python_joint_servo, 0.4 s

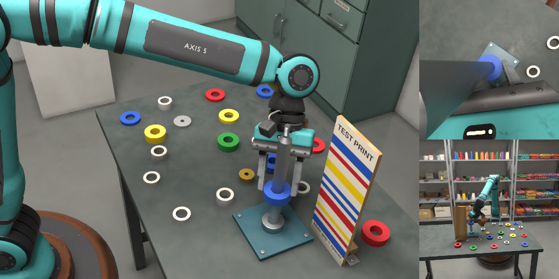R joints 28 7 102 -27 79 -60, 568 -383 130, -30 -35 -89, -64 76 -8, 55. Camera 119 -851 812, 39 64 -66, 85 -52 1
arm.servo_j([0.490, 0.115, 1.784, -0.473, 1.374, -1.040])
arm.gripper.move(0.055)

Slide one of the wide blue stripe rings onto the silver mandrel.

arm.servo_j([0.489, 0.148, 1.872, -0.484, 1.266, -0.983])
arm.gripper.move(0.045)
